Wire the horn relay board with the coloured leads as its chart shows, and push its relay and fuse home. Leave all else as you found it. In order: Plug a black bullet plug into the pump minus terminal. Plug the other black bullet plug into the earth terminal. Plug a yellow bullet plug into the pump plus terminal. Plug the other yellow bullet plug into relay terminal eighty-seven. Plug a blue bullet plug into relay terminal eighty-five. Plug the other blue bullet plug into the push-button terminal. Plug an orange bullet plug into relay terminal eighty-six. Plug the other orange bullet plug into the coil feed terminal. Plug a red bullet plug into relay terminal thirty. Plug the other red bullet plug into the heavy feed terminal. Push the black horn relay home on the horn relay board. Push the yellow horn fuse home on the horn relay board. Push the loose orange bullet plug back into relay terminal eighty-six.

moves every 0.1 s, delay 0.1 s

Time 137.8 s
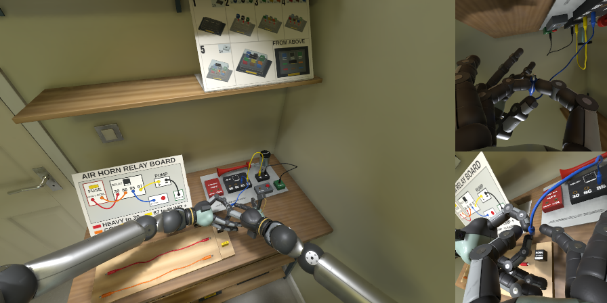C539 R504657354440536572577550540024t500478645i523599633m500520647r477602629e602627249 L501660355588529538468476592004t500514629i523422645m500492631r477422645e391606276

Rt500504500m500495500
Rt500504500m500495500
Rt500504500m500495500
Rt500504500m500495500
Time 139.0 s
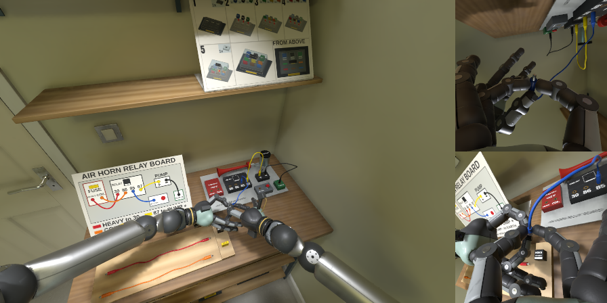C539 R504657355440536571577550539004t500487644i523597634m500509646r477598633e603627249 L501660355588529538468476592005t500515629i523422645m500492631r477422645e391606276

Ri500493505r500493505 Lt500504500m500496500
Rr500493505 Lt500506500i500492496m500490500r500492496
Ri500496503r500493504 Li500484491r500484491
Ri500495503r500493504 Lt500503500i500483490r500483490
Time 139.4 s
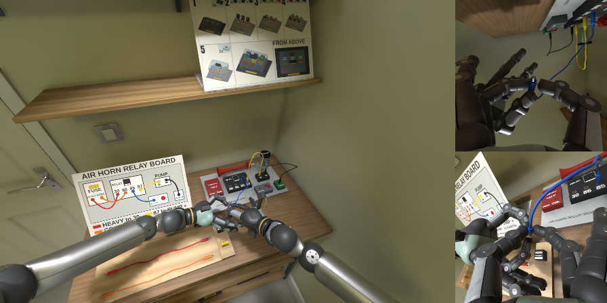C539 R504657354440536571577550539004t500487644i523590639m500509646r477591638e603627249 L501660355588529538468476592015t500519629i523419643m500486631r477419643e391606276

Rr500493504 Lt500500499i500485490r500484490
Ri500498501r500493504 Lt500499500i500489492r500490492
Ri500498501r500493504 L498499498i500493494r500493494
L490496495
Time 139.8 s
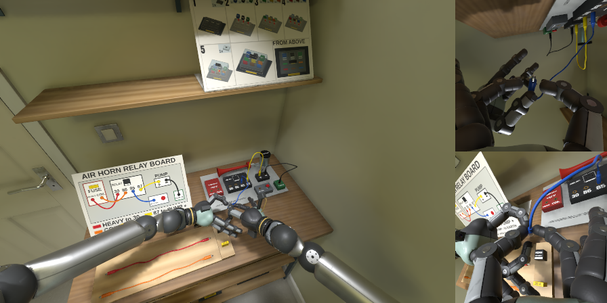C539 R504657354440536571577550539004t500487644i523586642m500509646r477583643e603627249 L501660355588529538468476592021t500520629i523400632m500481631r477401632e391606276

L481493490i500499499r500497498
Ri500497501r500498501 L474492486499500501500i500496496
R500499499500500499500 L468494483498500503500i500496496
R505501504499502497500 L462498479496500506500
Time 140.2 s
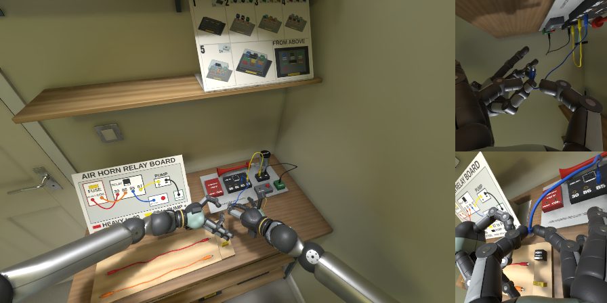C539 R504657354440536571577550539004t500487644i523583643m500509646r477579645e603627249 L492658351587531538468477592021t500520629i523400632m500481631r477397629e384604272

R512503510498505494500i500496502 L458503475494500509500i500498498
R519506516497508490500 L456505473493499511500
R525508522497510488500e496501513 L454506471492499512500i500498498
R527509524496511487500e494502516 L454506471492500512500
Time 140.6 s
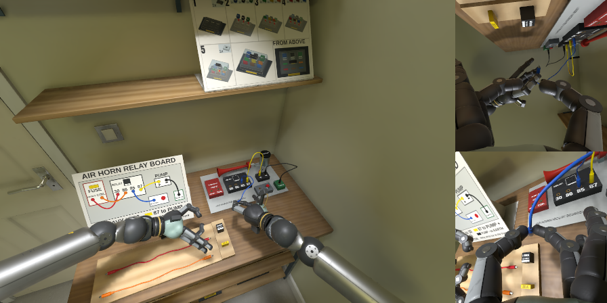C539 R511659360451545574585542531004t500487644i523579645m500509646r477578645e602627251 L473660341581546536469481593021t500520629i523402633m500481631r477397629e371595263

R529509526496512485500e491503518 L453506472492499513500
R528509525496512485500e488504518 L455506472492499512500i500498498
R528510525496512486500e487504520 L454506472492499512500
R529510526495513486500e487502523 L454506471491499512500
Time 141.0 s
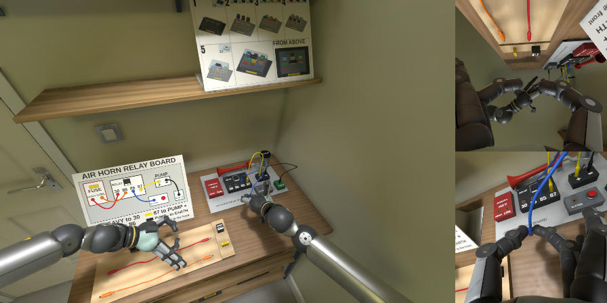C539 R524664372475558577596524513004t500487644i523578645m500509646r477578645e600628258 L452663328570564531471487595021t500520629i523404635m500481631r477397629e361584253

R528509526496512486500 L455506472491500512500
R526509529496511487500 L454506472492500513500
R523510532497509489500 L455507472492499513500
R515507534498506493500 L456506472492499512500
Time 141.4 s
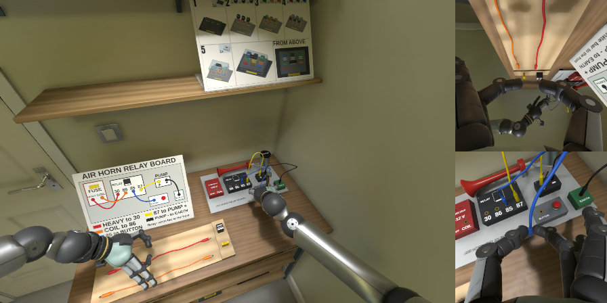C539 R536669384500566575600505496004t500487644i523578645m500509646r477578645e594628269 L431666316556579523472493596021t500520629i523405635m500481631r477397629e356575244

R508504535499503497500e482498525 L455506472491499512500
R504502529e485498521 L455506472491499512500
R503502522 L454507472492499512500
R502501510 L455507472492499512500
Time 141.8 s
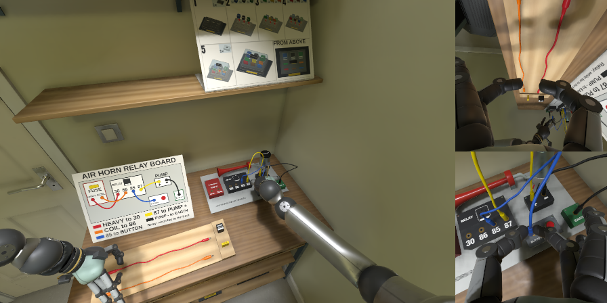C539 R539672398506567574600500492004t500487644i523578645m500509646r477578645e587627279 L410669304540591513471499596021t500520629i523405635m500481631r477397629e354569236

R502498503 L457508472492499512500
R501499499 L465514477493499511500
L477521483494499509500e501503507
L491523492496500506500e502507512
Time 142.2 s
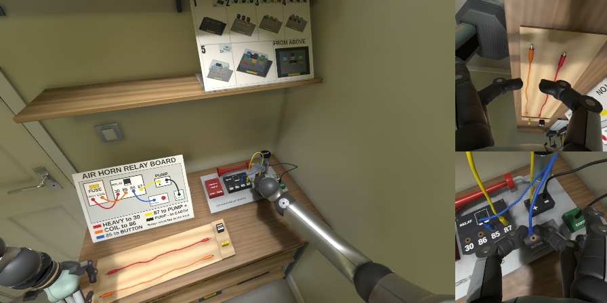C539 R539672400506567574600500492004t500487644i523578645m500509646r477578645e586627281 L393675294525597504469504595021t500520629i523405635m500481631r477397629e353566232

L502519500e502507512
L505512500
hold
hold
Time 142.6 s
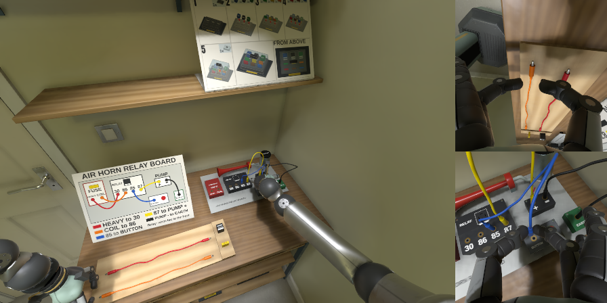C539 R539672400506567574600500492004t500487644i523578645m500509646r477578645e586627281 L392682293522598501469506595021t500520629i523405635m500481631r477397629e353569235

hold
hold
hold
L502499500
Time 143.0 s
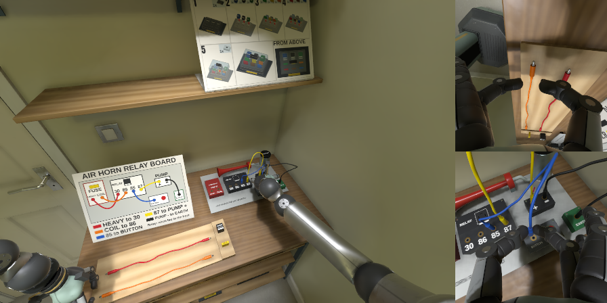C539 R539672400506567574600500492004t500487644i523578645m500509646r477578645e586627281 L392682293522598502469505595021t500520629i523405635m500481631r477397629e353569236

R502499500 L503499500
L502499500
hold
hold
R501506498500500498500 L504509500
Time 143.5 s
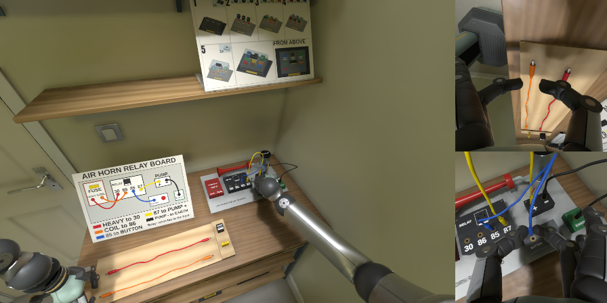C539 R540672400506567574600500492004t500487644i523578645m500509646r477578645e586627281 L392682293521598501469505595021t500520629i523405635m500481631r477397629e353569236

R501512498499500496500 L506520500
R502514499 L506523499
R501514499500500498500 L505521500
R501511498 L503516499
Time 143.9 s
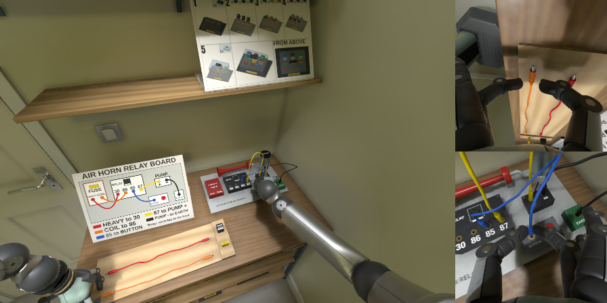C539 R540676400508567574600496492004t500487644i523578645m500509646r477578645e585627282 L394689293522598501469506595021t500520629i523405635m500481631r477397629e355572239

R500506499 L501511498
R501505499 L500506499
R501505499
R500504499 Lt500501501
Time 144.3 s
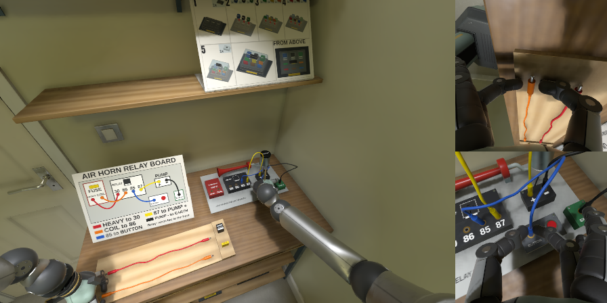C539 R540680400509567574600495492004t500487644i523578645m500509646r477578645e584627282 L394694293522598502469505595020t500519628i523405635m500481631r477397629e356575241

R500504499 L501501498
R501505499 Lt500502501
R501506499 Lt500502502
R501505498
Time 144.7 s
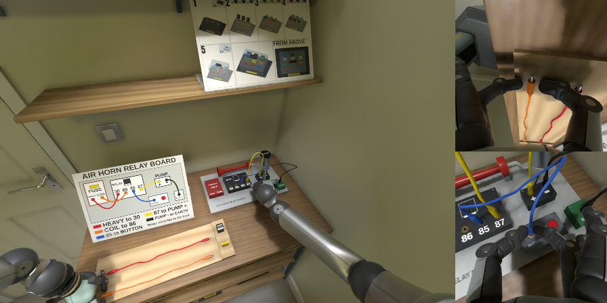C539 R540681400509566574600495492004t500488643i523578645m500509646r477578645e583628282 L394695294521598502469505595020t500519628i523405635m500481631r477397629e356575241

hold
Lt500502502
hold
Ri500499500m500469481
R501506499t500519491m500468480e500498503 Lt500502503
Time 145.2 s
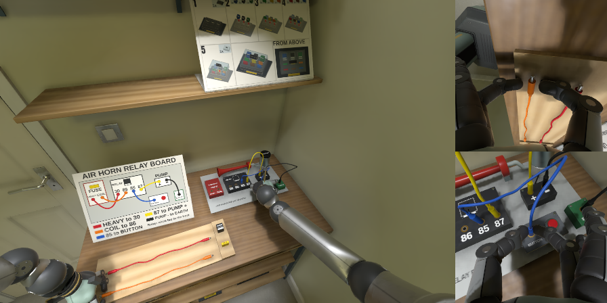C539 R540682400509566574600495492004t500488643i523578645m500509646r477578645e583628282 L394695294521598502469505595020t500520628i523405635m500481631r477397629e355575241

R501508499
R502510498 Lt500503503
R501511497
R501512497
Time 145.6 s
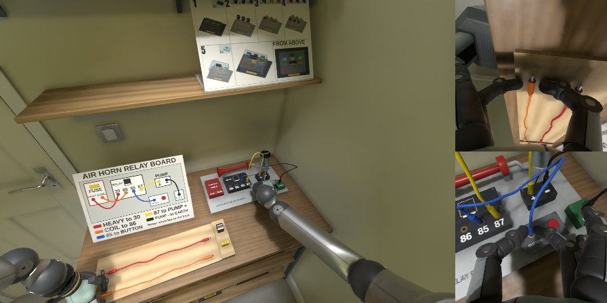C539 R540682401509566575600495492004t500488643i523577645m500509646r477578645e583627283 L394695294521598502469505595020t500520629i523405635m500481631r477397629e356575242

R502512498
R502510498
R501511497
hold
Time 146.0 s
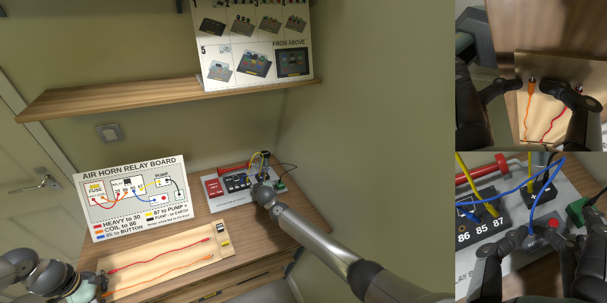C539 R540684401509566575600496492004t500488643i523577645m500509646r477578645e583627284 L394695294521598502469505595021t500520629i523405635m500481631r477397629e356575242

hold
R501507498
R501503498 Lt500503503
R501500498
R501497498
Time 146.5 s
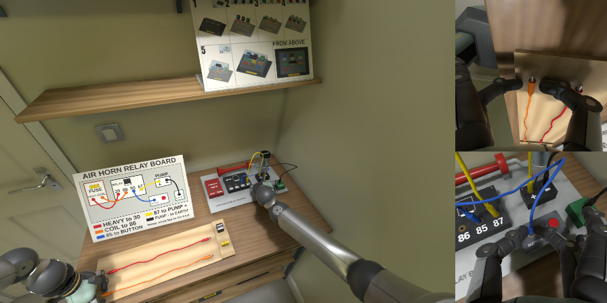C539 R540683401509566574600495492004t500488643i523577645m500509646r477578645e583627283 L394695294521598502469505595020t500520629i523405635m500481631r477397629e355575242

hold
Lt500504503
hold
hold
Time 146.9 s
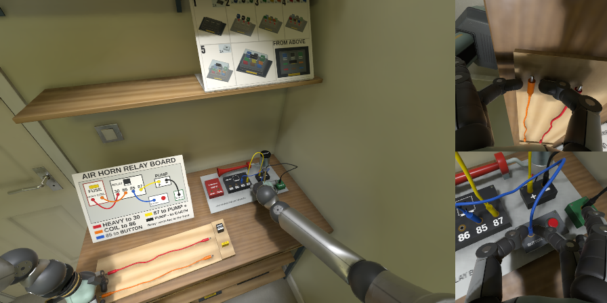C539 R540683400509567574600495492004t500487644i523577645m500509646r477578645e583627282 L394694293521598502469505595020t500519629i523405635m500481631r477397629e355575241

R499498499t500510496m500483492 Lt500499501i500493494m500504500
Rt500501500m500499500 Lt500496501m500505500
R499499499t500499500m500501500 Lt500496500m500505500
R500498498 Lm500505500
